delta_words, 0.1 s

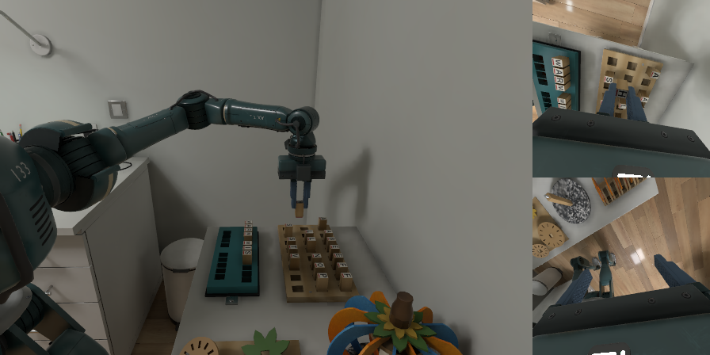R -208 142 -50, 0 100 0, -22 0 -97, 110. L 89 341 696, 1 100 -1, 100 -1 3, 19. Base. Camera 432, 0 36 93, 100 -1 0

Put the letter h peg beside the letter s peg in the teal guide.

R right 0 L left 30 up 2 near 37 tipaway 0 close 9
